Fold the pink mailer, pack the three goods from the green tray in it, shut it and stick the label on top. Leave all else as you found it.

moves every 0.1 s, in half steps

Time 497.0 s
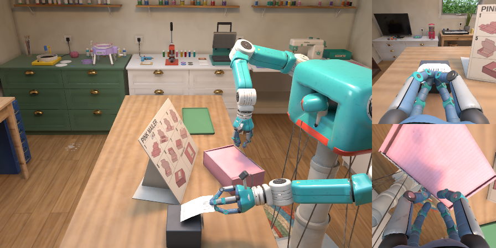C526 R559661539499600500459500591021t500482623i517500624m500517623r482500624e564578605 L522659440402520499485431570000t500505621i506500623m500495622r495500623e640626422

L507456501
L506474502
hold
L501500498
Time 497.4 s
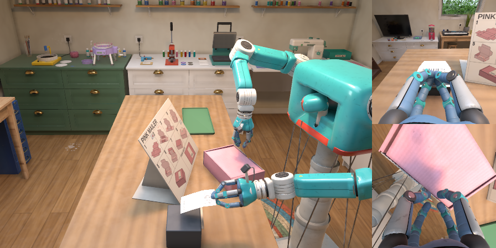C526 R559661539499600500459500591021t500482623i517500624m500517623r482500624e564578605 L523654440402521499485431570000t500506622i506500623m500495622r495500623e640621421

hold
hold
hold
R487498497500512497500t500505500i494500500m500496501r506500500 L515494542499494502500t500480485i466500468r533499469
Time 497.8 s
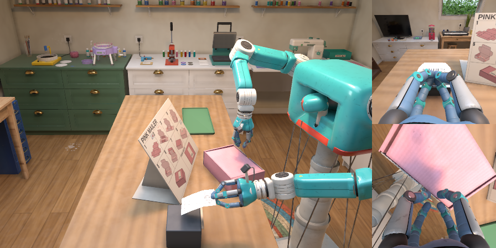C526 R559661539500600500460500592021t500483623i517500624m500517623r482500624e564578605 L523654440402520498484431570000t500506622i506500623m500495622r495500623e640621421

R471494492498522496500 L531488586500490503500
R465492493495524496500t500505500i494500500m500495500r506500500 L538490609500488503500
R465492493497526498500t500505499i494500499m500493499r506500499 L540496613500486500500
R465492493497526498500t500504498i494500497m500494497r506500497 L542500615500486500500
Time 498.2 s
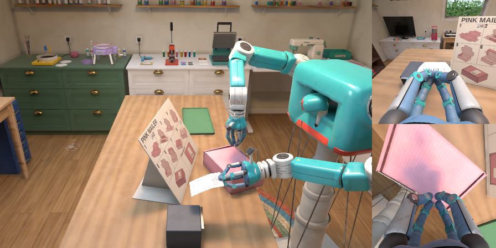C526 R552659538502600498476503597011t500488623i511500624m500513623r488500624e563580605 L531652461402519490479431569000t500506622i506500623m500495622r495500623e636621423

R463492491497526498500t500513492i480500487m500480488r520500487 L542500615500486500500t500481486i466500467m500533468r533499469
R462492493497526498500t500502499i495500498m500496498r505500498 L542502615501486498500
R465492493497524498500t500504499i493500497m500493497r507500497 L542502615500486497500
R466492491497524498500t500500501i498500500m500498500r501500500 L540500613498486499500
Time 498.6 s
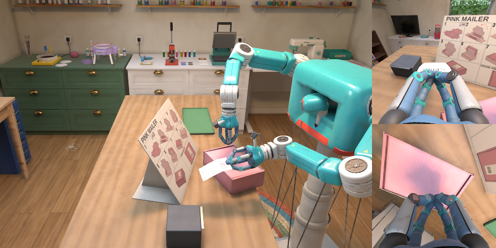C526 R543657536504600494497506600003t500491622i506500622m500508622r494500621e563582604 L541652488404521479470431566000t500506622i506500623m500495622r495500623e626630434

R465492493497526498500 L541498616500486500500
R465492493497526498500t500501501i502500501m500500501r499500502 L541496616501486498500
R466492491497524498500t500502499i497500499m500498499r502500499 L542498615500486497500
R468492492497526498500i496500498m500496498r503500498 L540500613500486497500
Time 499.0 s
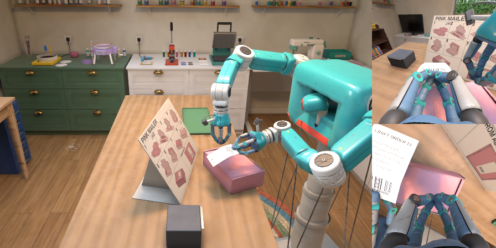C526 R535655534505600491517508598004t500491623i507500623m500509623r493500622e563584602 L549652513407522469463431563000t500506622i506500623m500495622r495500623e614639456

R468492492497526498500t500502499i498500499m500498499r502500499 L539504612501486496500
R465492493497524498500t500501501i501500501m500499501r499500501 L538508607502486494500t500481487i465500466r533499469
R467494494498522499500 L535512591505488494500
R481496495498516499500t500501500 L521510555
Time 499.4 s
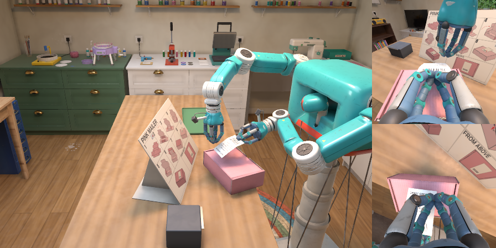C526 R527653532505599489534509594005t500491624i508500624m500509624r491500623e564586598 L557653534412527462454432557000t500506622i506500623m500495622r495500623e609644481

R495498496500506500500 L509504517
R501500498 L503502500500500500500
hold
hold
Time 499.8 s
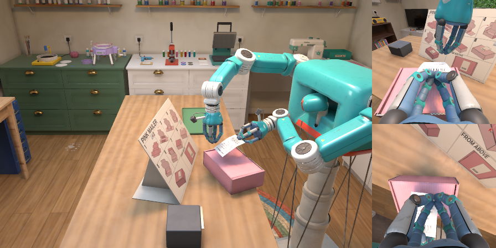C526 R527653532505599489535509593004t500491624i508500624m500509624r491500623e564587597 L557654534412527461454432557000t500506622i506500623m500495622r495500623e609644484

hold
hold
hold
L502500501t500482487i465499465r533499470
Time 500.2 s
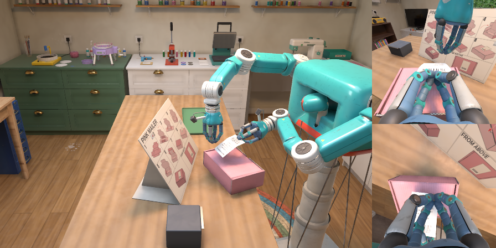C526 R527653532505599489535509593004t500491624i508500624m500509624r491500623e564587597 L557654534412527461454432557000t500506622i506500623m500495622r495500623e609644484

hold
hold
hold
R511514496 L503518502e508510503
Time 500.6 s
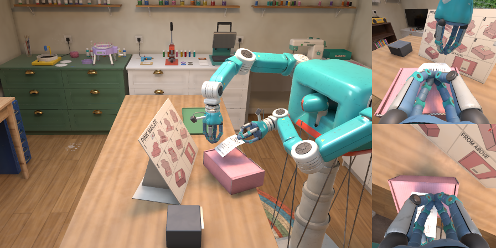C526 R527653532505599489535509593004t500491624i508500624m500509624r491500623e564587597 L557654535412527461454432557000t500506622i506500623m500495622r495500623e609644484

R523528490 L505534504500498500500e513518506
R530534488 L508540503e513518506
R527532488 L508538503i464499464r533499470e512516504
R525528491 L508530503
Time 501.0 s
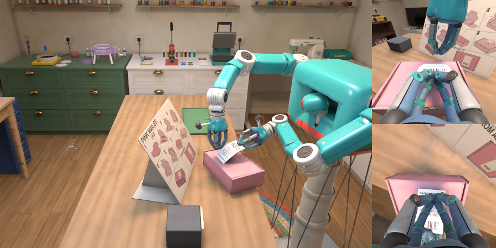C526 R533660529505599489535509593004t500491624i508500624m500509624r491500623e564588597 L558662535412527460453432556000t500506622i506500623m500495622r495500623e612648485

R524524496 L506524502
R523520500 L506520502
R523520500 L506518502
R523522500 L506518502
